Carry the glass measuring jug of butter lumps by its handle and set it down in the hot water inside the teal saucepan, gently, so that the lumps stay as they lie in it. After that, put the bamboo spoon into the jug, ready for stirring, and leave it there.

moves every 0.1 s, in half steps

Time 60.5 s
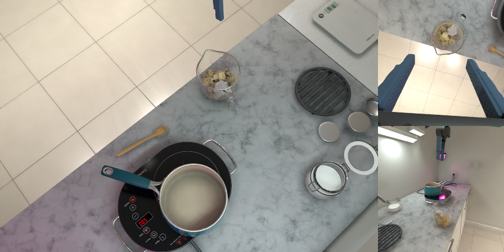C568 R516674389508600501438505422080e484630456

R500500500500500500494
R498510495500498496500
R497526485502494492487
R494550472504490484500
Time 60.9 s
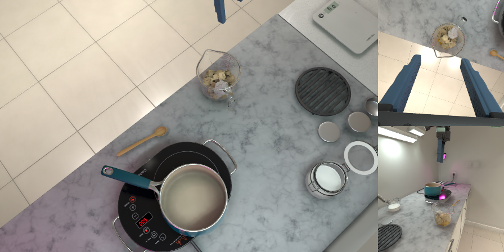C568 R515678387512599502441509420061e484630456

R492576460504486475487e508506480
R489590451504482471500e517518464
R488596446503480468492e527540444
R489598444504480466500
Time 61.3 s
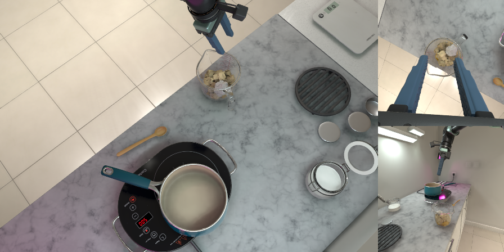C568 R513698376534594509456524413041e488635447

R488598446504480466500
R486598445504478466500
R486598445504478466500
R488598449504480466500
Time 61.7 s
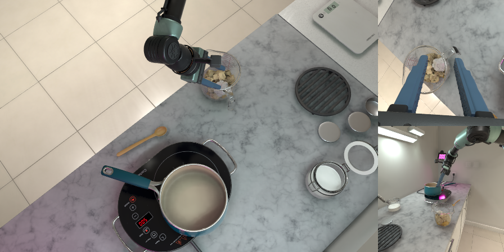C568 R510720364555581520479537409041e491645425

R491598452503480468500
R500596466503482472500
R512590486502488479500
R520572501503492486500e483546464
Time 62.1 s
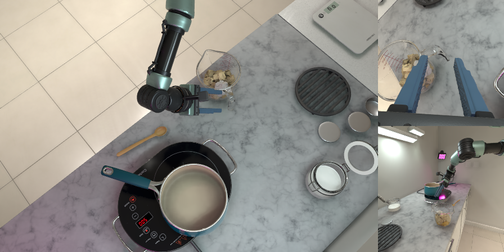C568 R511741358567569529497542409041e487661405

R519550508502496492500
R511528506499498497500
R504512502
hold
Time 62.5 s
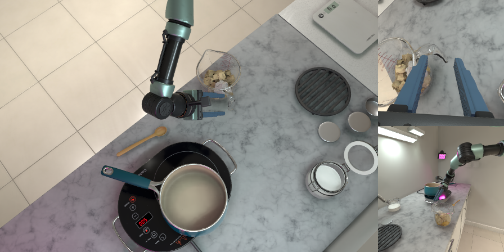C568 R513746359568567531500542409041e485666402

hold
R502502501
R502514505500502500500
R503528508500504500500
R506540510498506499500
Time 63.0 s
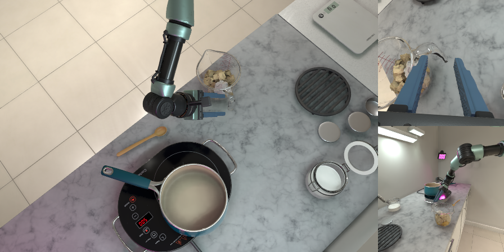C568 R513748359568567530499542409041e485667403

R511544513498506499500
R519538512500504500500
R525532513
R527528512
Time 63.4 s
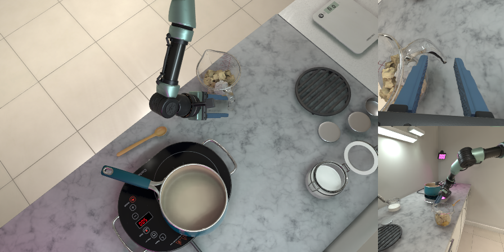C568 R517758362569567527496542409041e485672405

R528528510
R527524509
R520520508
R511512506
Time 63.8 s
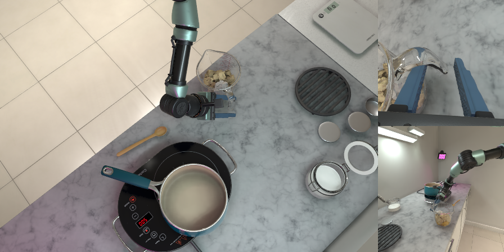C568 R523763364569567527496541409041e485675406

hold
hold
hold
R504494500500500500487
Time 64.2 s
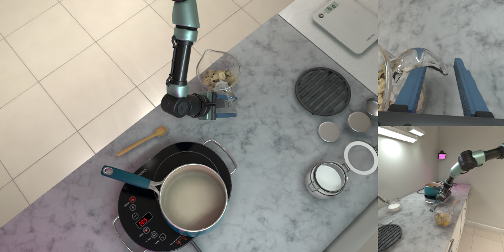C568 R524764365569567527496541409040e485675406

R508488502500500500479
hold
hold
R500496500502500501492
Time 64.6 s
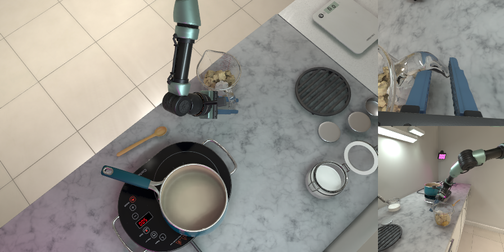C568 R525763365569567526496540409024e486674407

hold
hold
R499496502504500502504
hold
R500492500
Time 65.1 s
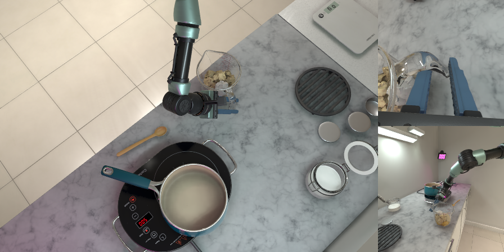C568 R525763365569567526496540408024e486674408

R500480500e497478492
R499462502e497460492
R498448504e497452492
R495436502510500503500e499446493
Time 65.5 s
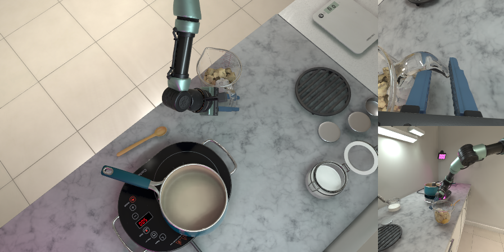C568 R525758365569567525496539408024e486667408

R497436501e500446496
R497446501510500503500e498454495
R496458503e497460494
R496464503e497462494
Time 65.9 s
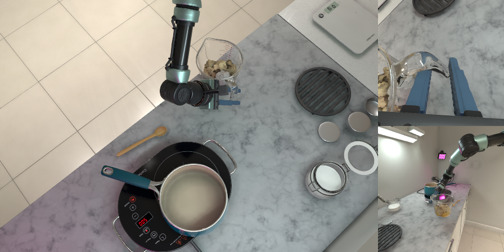C568 R525745365569567526495540409024e486657408

R499472502508500502500e495470493
Re495488493
hold
R496496503508498502500
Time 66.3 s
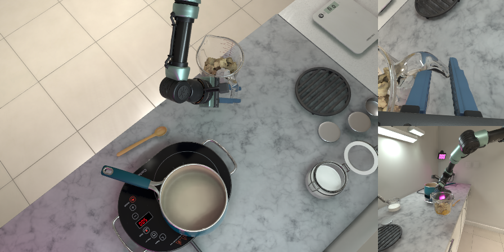C568 R525743365569567527495541409024e486654407

hold
hold
R489486490508514502500
R483478480508528502500
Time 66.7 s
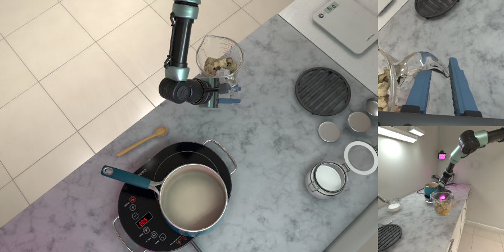C568 R524742363570567525492542409024e486653407

R481476476505532503500e510466512
R477476475505534503500e508466506
R476474472508536502500e508472511
R478474473509536500500e509490525
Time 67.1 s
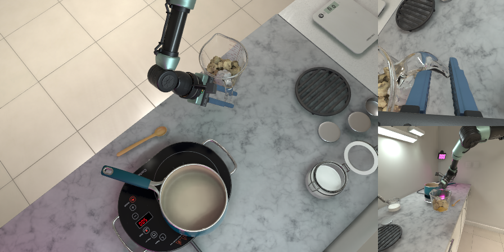C568 R520738357573568505468541415024e489647411

R476474472506536501500e509486523
R475476474506534501500e507470513
R475476474507534499500e505466507
R475476474507536499500e503470506
